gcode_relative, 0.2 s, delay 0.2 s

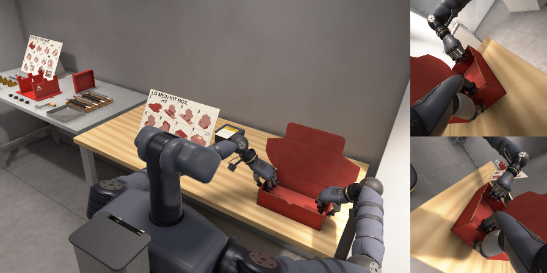R 651 -267 853, 24 4 -97, 1 100 5, 9, tips 15 35 124, 21 59 126, 4 59 125, -13 59 121, -28 89 109. L 656 -16 850, 24 -6 -97, 2 100 -6, 9, tips 15 -35 124, 21 -59 125, 4 -60 125, -12 -60 122, -28 -88 110. Base. Camera -378 -363 1696, 74 46 -50, 54 -84 2

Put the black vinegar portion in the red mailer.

T1 G91 G1 X0.0 Y0.0 Z0.0 A0.0 B0.0 C0.0 S52.9
T1 M100 (thumb) -0.1 -17.1 0.6
T1 M100 (index) 0.0 16.2 0.4
T1 M100 (middle) 0.0 15.7 0.0
T1 M100 (ring) 0.0 13.9 0.5
T1 M100 (little) 0.2 6.5 -3.0
T2 G91 G1 X0.0 Y0.0 Z0.0 A0.0 B0.0 C0.0 S51.1
T2 M100 (thumb) -0.1 17.0 0.0
T2 M100 (index) 0.0 -16.1 0.0
T2 M100 (middle) 0.0 -12.7 0.0
T2 M100 (ring) 0.0 -18.1 0.0
T2 M100 (little) -0.5 -7.2 -3.9
